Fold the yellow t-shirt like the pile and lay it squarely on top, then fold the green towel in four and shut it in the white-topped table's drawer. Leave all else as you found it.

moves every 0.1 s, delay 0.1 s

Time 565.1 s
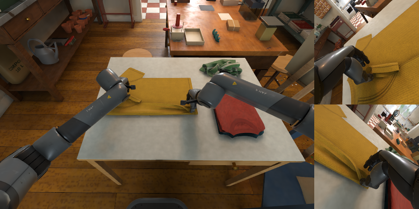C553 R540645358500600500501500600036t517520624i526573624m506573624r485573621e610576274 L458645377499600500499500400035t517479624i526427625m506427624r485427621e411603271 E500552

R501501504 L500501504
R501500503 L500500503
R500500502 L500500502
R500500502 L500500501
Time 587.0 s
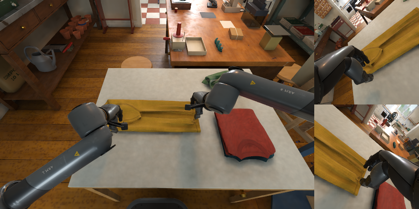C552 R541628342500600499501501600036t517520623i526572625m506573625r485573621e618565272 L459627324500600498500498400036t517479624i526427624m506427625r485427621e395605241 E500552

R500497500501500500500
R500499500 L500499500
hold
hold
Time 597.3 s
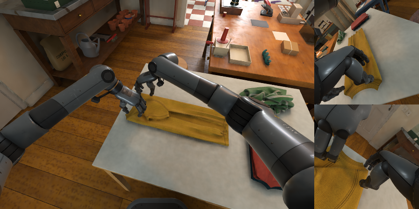C552 R482639379500600500405500530044t517517623i526577625m506577625r485577621e561583304 L473639346501600500402501520043t517483624i526423624m506423625r485423621e400590281 E500552

R499502500 L500502501500503501500
hold
L501500500500501500500
hold
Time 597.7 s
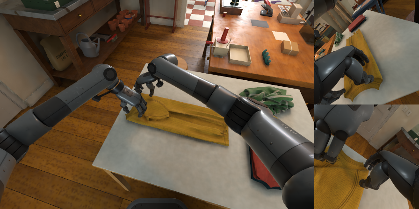C552 R482639379500600500405500530044t517517623i526577625m506577625r485577621e560584304 L473639347500600500403500523043t517483624i526423624m506423625r485423621e401590282 E500552

hold
R500502500 L499502500
R499505500 L499505500
R498509500 L499508500
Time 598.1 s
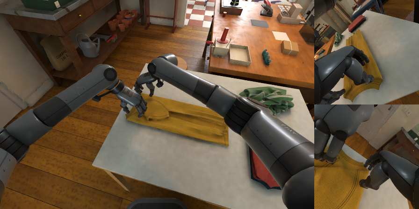C552 R482640380500600500405500530044t517517623i526577625m506577625r485577621e560584304 L473640347500600500403500523043t517483624i526423624m506423625r485423621e401590282 E500552

R498511500 L498510500
R497511500 L498511500
R498511500 L498511500500499500500
R498509500 L499509500
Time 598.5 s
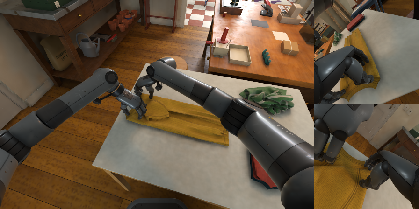C552 R481645380500600500405500530044t517517623i526577625m506577625r485577621e557585303 L472645347500600500403500523043t517483624i526423624m506423625r485423621e402591281 E500552

R499506500 L499506500
R499503500
hold
R500500500
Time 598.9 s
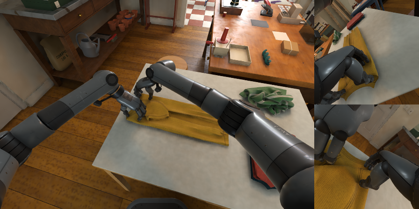C552 R480647380500600500405500530044t517516623i526577625m506577625r485577621e556585303 L471647347500600500403500523043t517483624i526423624m506423625r485423621e402592281 E500552

hold
L500500500
hold
R500500500 L500501500
R500502500 L500502500
R500503500 L500503500
R500503500 L500503500
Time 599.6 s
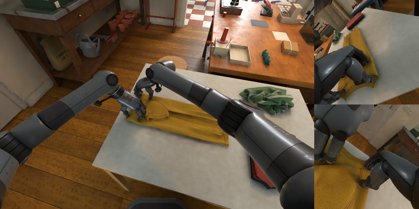C552 R480647380500600500405500530044t517516623i526577625m506577625r485577621e556585303 L471647347500600500403500523043t517483624i526423624m506423625r485423621e402592281 E500552

R500503500 L500504500
Rt500501500 L500504500
R500504500 L500504500
R500504500499500501500 L500504500
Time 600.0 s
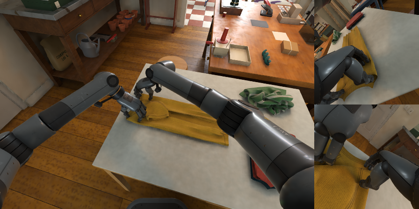C552 R480647380500600500405500530044t517516623i526577625m506576625r485577621e555585303 L471649347500600500403500523043t517483624i526423624m506423624r485423621e403593281 E500552

Rm500501500 L500504500i500500501
L500504501
R500503500500500500500
R500504500t501502500
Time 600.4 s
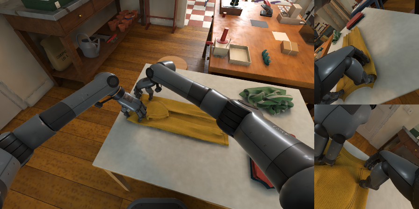C552 R480647380500600500405500530045t516516623i526577625m506577625r485577621e555585304 L472649347501600500403501523043t517483624i526424625m506424624r485423621e403593281 E500552

hold
Li500498500m500498501
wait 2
Rt500506500i500495500m500495500r500496500 Lt500495500i500505500m500504501r501506500
Rt500505500 Lm500504500
Rt500505500i500495500m500495500r500496500 Lt500495500m500505500r501506500
Rt500505500i500495500m500495500r500496500 Lt500496500i499505500m500505500r501506500
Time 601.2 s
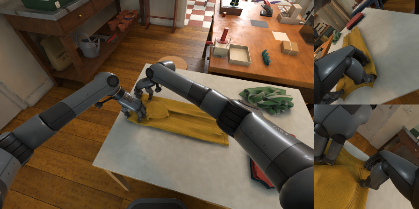C552 R480647380500600500405500530040t516518623i526573625m506574625r485574621e555585304 L472649347501600500403501523038t517480624i526426625m506426625r485428621e403593281 E500552

Ri500495500m500495500r500496500 Lt500496500i499505500r501506500
Rt501505500i500495500m500495500r500496500 Lt500496500i499506500m500505500r501506499
R500505500t501505500i499495500m500495500r500496500 Lt500496500i499506500m500505500r501506499
Rt501506500i500495500m500495500r500496500 Lt500495500i499506500m500505500r501506500
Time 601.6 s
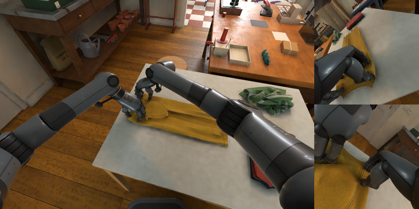C552 R480647380500600500405500530031t516520624i525567625m506567625r485569621e555585304 L472649347501600500403501523028t517476624i525431625m506431624r486435621e403593282 E500552

R500504500i499495500m500495500r500496500 Lt500495500i499507500m500505500
Rt500507500i499494500m500495500r500496500 Lt500495500i499507499m500505500r500505500
Rt500507500i499494500m500495500r500496500 Lt500495500i499507499m500505500r501506500
Rt500507500i499494500m500495500r500496500 Lt500495500i499507499m500505500
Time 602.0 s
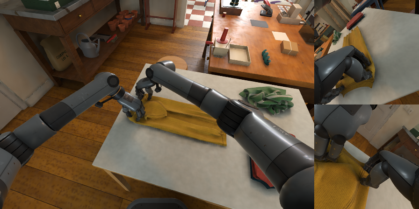C552 R480647380500600500405500530022t516523624i525561625m506561625r486564621e555585304 L472649347501600500403501523016t517470624i525438625m506437624r486442621e403593281 E500552

Rt501508500i499494500m500495500r500496500 Lt500495500m500505500r500505500
Rt501508500i499493500m500494500r500496500 Lt500494500i500505500m500505500r501506500
Rt501504499i499493499m500494499r500496500 Lt501493500i500505500m500505500r501506500
Ri499492498m500494499r500496500 Lt501493500i499506500m500505500r500506499
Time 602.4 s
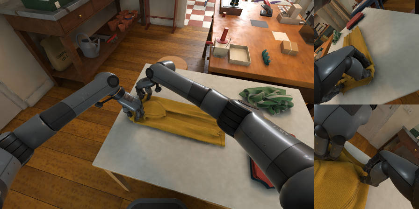C552 R480647380500600500405500530011t516527625i524554626m506555625r486559621e555585304 L472649347501600500403501523007t516466624i524442625m506442625r487448622e403593282 E500552

Rm500494500r500495500 Lt501492499i499507499m500505500
Rm500495500r500495500 Lt501492499i500503499m500506500
Rt501506499i500499500m500499499r501494500 L497504500t501496499m500506500r500501500
Rt501513497i500496498m500498498r501493500 Lt501491497i499506498m500502498
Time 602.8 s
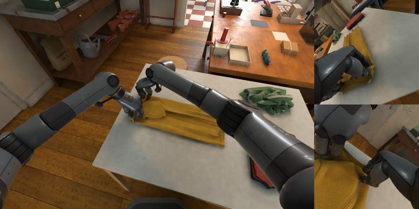C552 R480647380500600500405500530007t516527624i524549624m506551625r487554621e555585304 L472649347501600500403501523003t516464625i524444626m506445626r487452621e403593282 E500552

R501504500t502519495i499492497m500497497 L498505500t502485495i499511497m500504497
Rt502520495i499491497m500496498 Lt503479493i499514496m500505497
Lt503478492i499514495
Ri499491496m500495498 L498504500t503478493
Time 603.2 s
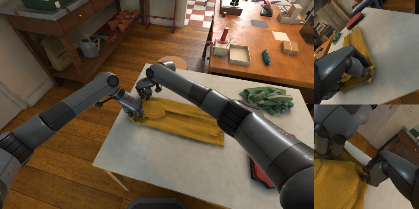C552 R480647380500600500405500530003t517531623i524549625m506551624r487548621e555585304 L472649347501600500403501523001t515463624i524446626m506445625r487452621e403593281 E500552

R501505501t502518495i499491496m500494498 Lm500506497
hold
Rt502519494i499491496
L499504501
Rm500494497
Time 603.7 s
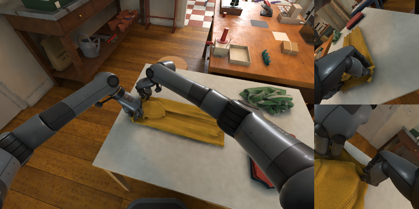C552 R480647380499600500405500530002t516530624i523547624m506550625r487548621e555585304 L472649347500600500403500523000t515462625i524446626m506445625r487452621e403593282 E500552

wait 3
L499504500
hold
hold
R500504500 L498504500
hold
hold
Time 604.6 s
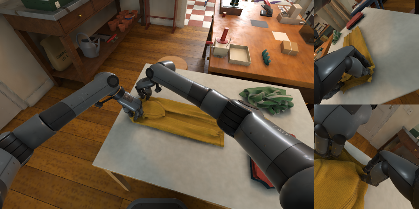C552 R480647380499600500405500530002t516531624i524549624m506550625r487548621e555585304 L472648347500600500403500523000t515462625i524446626m506445625r487452621e403593281 E500552

R501505501
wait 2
R501504500 L499503500
R502502500 L500502500
R503500500 L501499500
R504497500 L503496499
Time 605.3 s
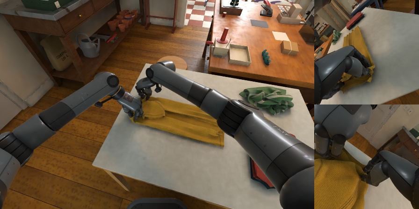C552 R480647380500600500405500530002t516531624i524549624m506550625r487548621e556586303 L472648347500600500403500523000t515462625i524446626m506445625r487452621e403593281 E500552

R505493499 L504493499
R507490498 L506489498
R509486497 L509486497
R510484497 L510484497
